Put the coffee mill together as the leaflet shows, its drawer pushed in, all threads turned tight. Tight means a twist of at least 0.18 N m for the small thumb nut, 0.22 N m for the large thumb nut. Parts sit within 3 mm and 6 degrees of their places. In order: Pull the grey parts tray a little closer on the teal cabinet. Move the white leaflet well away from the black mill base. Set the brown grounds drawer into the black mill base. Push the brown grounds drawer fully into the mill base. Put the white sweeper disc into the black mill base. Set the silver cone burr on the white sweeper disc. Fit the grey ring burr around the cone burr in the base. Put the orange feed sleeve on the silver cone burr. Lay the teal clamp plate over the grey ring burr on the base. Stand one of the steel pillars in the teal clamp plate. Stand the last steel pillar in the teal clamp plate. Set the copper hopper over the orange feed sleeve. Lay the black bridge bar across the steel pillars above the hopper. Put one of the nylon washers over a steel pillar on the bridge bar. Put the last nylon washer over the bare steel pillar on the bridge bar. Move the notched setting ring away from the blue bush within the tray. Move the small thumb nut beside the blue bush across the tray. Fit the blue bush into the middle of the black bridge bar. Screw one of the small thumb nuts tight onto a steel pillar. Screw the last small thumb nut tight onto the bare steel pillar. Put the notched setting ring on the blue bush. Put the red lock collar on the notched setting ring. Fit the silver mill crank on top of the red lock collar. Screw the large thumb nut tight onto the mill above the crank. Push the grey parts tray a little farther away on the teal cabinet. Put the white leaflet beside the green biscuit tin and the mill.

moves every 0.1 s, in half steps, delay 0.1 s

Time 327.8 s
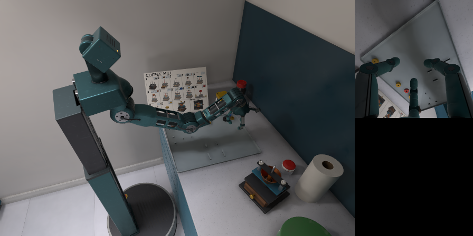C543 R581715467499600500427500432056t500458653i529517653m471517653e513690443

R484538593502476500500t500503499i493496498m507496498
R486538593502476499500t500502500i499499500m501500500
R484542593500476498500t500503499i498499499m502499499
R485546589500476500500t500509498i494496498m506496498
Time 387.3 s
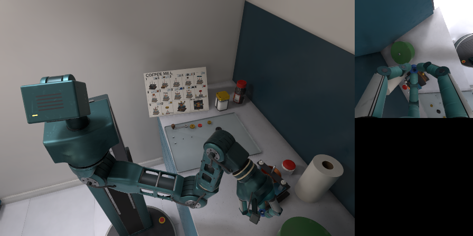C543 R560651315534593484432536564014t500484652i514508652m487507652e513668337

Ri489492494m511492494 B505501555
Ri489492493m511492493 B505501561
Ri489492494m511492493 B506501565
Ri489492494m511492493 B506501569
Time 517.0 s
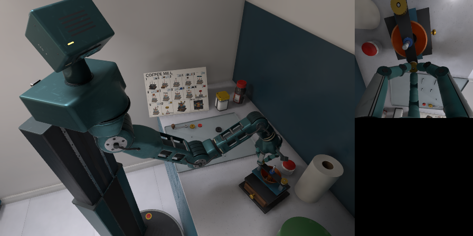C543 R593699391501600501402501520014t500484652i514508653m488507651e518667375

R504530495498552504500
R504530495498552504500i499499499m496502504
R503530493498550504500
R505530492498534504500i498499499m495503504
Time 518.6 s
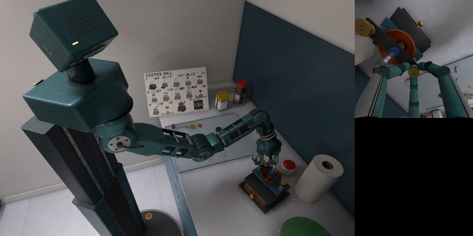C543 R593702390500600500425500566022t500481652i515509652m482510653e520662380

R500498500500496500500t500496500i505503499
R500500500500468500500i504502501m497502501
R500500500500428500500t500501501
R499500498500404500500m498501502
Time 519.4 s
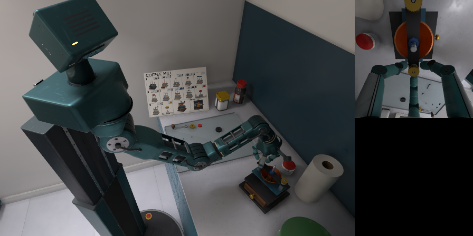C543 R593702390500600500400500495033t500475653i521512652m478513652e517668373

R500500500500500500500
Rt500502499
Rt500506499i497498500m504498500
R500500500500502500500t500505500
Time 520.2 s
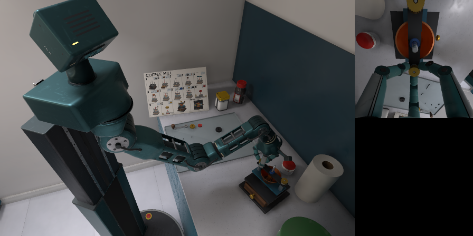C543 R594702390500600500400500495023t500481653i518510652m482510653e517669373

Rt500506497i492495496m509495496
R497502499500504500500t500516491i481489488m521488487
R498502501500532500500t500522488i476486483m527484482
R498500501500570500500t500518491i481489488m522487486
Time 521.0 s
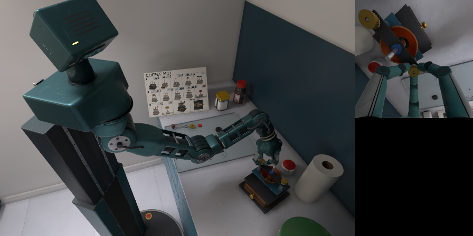C543 R593702390500600500421500561019t500483652i515509651m484509651e519664379

Rt500524487i473484481m529483480
hold
hold
hold
hold
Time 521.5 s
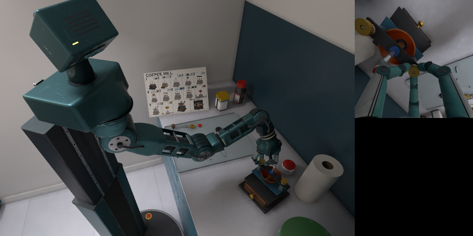C543 R593702390500600500425500566018t500483652i515509651m484509651e520662380

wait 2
R501498502501500502500t500516492i481489489m519488488
Rt500504498i495497498m505497498
R500498500500500500500t500499500i501500500m499500500
R500496500499498498500t500499500m499501500
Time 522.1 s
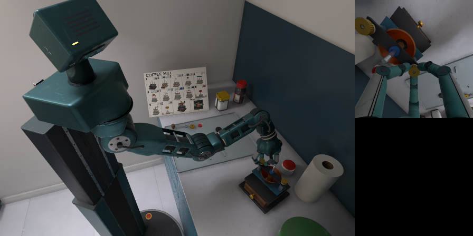C543 R593702390500600500424500565020t500482652i516509652m484509652e521662380

R500488500500486500500t500498500i501501500m499501500
R500480500500472500500
R500480500500466500500i500500499
R499484498500464500500
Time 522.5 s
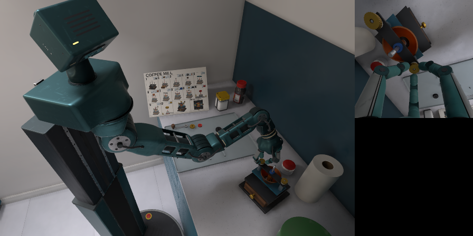C543 R594699391500600500416500554024t500480652i518510652m482510652e520663379

R499490498500458500500t500499500i501500500m499501500
R500498500500456500500t500498500i502501501
R500500500500472500500
Rm499501500
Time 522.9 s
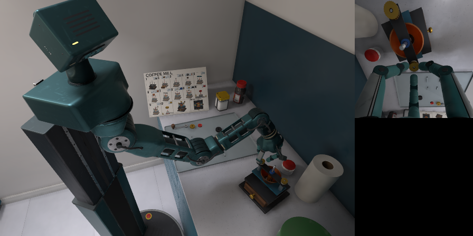C543 R593697390500600499404500527026t500479652i518511652m481511652e519665377

R500500500t500499500
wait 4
R499502498
hold
R500500500
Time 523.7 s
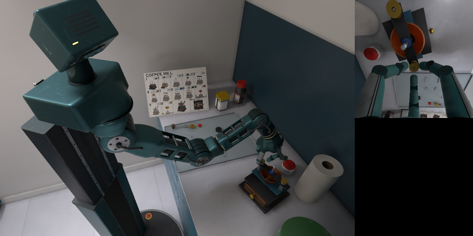C543 R593698390500600500403500525028t500477652i519511652m480511652e518666376

hold
R500500500500498500500
Rt500504500i496498500m504498500
hold
Rt500504500
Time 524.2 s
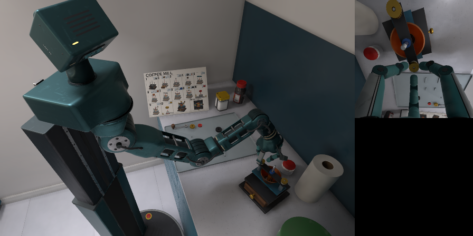C543 R593698390500600500403500525027t500478652i519511652m481511652e518666376

Rt500504500i496498500m504498500
R500502500t500500501i499500500m501500500
R500506500t500506497i492495496m508495496
R500512500t500502500i499499500m501499500
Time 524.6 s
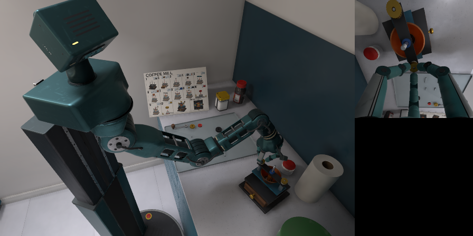C543 R593698390500600500403500525017t500483652i514508652m485509652e518666376

R500518500t500505498i495497498m506497498
R500522500500502500500t500509496i487493493m513493493
R500528500501504502500t500512494i483490490m517490490
R502532499499510503500t500509495i484491491m516491491
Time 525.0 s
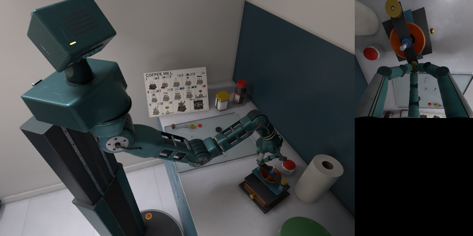C543 R593699390501600500403501525011t500488650i513507651m487508651e518666376

R502532499499520503500i485491491m515491491
R501532502499526503500t500508496i485491492m515491492
R501532502500528504500
R501530502500528504500
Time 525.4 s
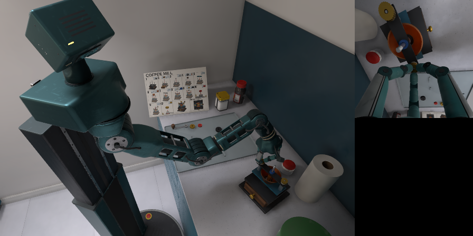C543 R593699390502600500407502536011t500488650i512507651m487508651e519665377

R501530502498528504500
R501530502498528504500
R503530501499528503500
R503530501499522503500
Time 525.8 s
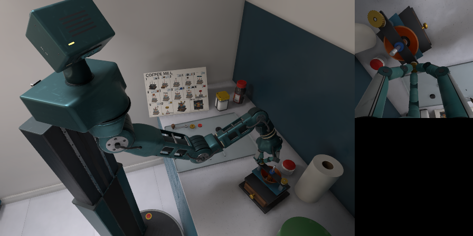C543 R593699390501600500416501554011t500488650i512507651m487508651e520663379

hold
R503530501498506504500
hold
hold
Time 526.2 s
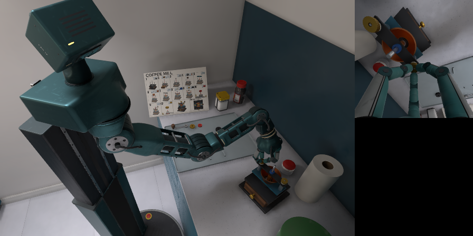C543 R593699390501600500421501561011t500488650i512507651m486508651e521662380

R503514501
R503498501
R503486501
R503476501t500507496i487493492m514492492
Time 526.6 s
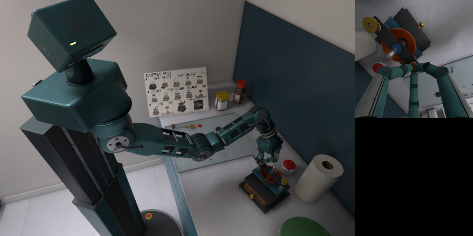C543 R593699390500600500421500562011t500488651i512507651m487508651e521662380

R502474499t500506497i489493493m512493493
Rt500493504i506503503m495503503
R497498499
hold
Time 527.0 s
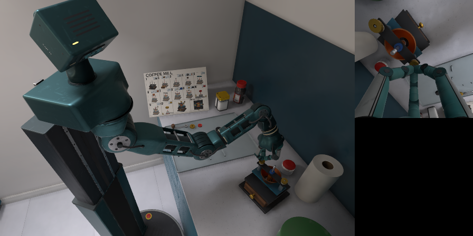C543 R593695390500600500422500562001t500491649i507504649m493504649e522660380

hold
hold
hold
R500500500
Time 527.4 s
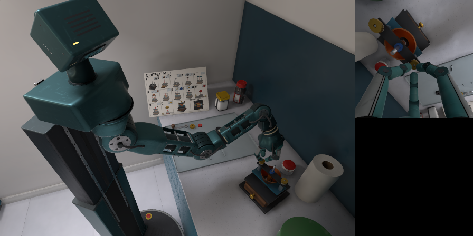C543 R594695390500600500422500562013t500485652i513507652m487507652e522660380

hold
hold
B500500503
B500500513
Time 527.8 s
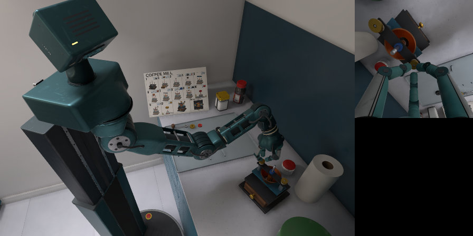C543 R594695390500600500422500562013t500485652i513507652m487507652e522660380

B500500528
R498500504 B500500543
B500500554
B500500563
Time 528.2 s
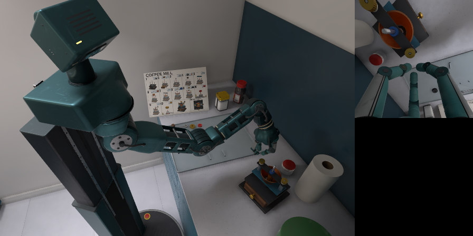C543 R591695402500600500417500556013t500485652i513507652m487507652e520660387

R499500503 B500500569
B500500572
R500500500 B500500572
R500500500 B500500569
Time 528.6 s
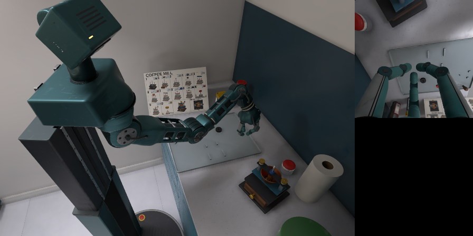C543 R579695433500600500408500538013t500485652i513507652m487507652e513660403

B500500562
B500500554
B500500542
R502500496 B500500528
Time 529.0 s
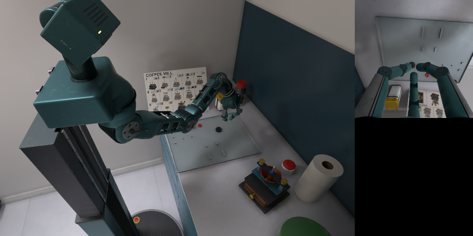C543 R563695459500600499402500520013t500485652i513507652m487507652e504660417

B500500513
R504500496
hold
hold
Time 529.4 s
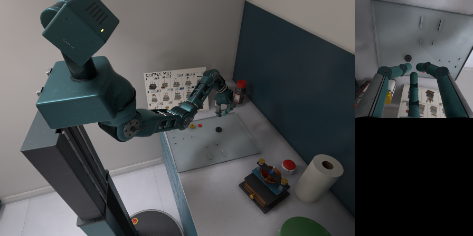C543 R558695465500600499401500515013t500485652i513507652m487507652e501660420

hold
R498500500
hold
hold
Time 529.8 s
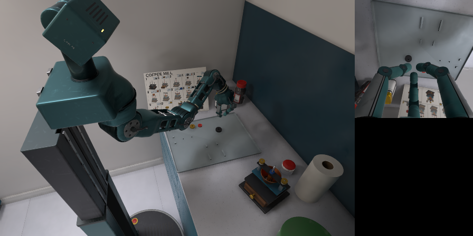C543 R558695465500600500401500515013t500485652i513507652m487507652e501660420

hold
R500502500
R500510500e500510500
R500524500e500526500
R500538500e500540500
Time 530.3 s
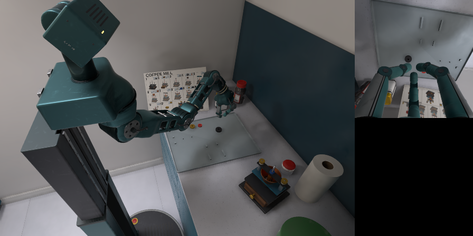C543 R558697465500600500401500515013t500485652i513507652m487507652e501661420

R500550500e500546498
R500554500e498546498
R500548500e500542498
R500540500e500540500
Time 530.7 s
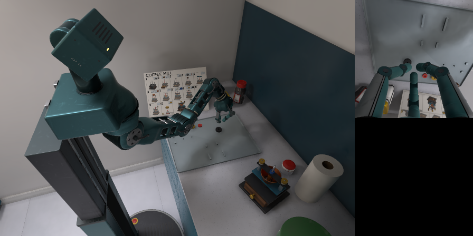C543 R558708465500600500401500515013t500485652i513507652m487507652e501670420

R500538500e500540500
R500540500e500542500
R500542500e500542500
R500540500e500542500
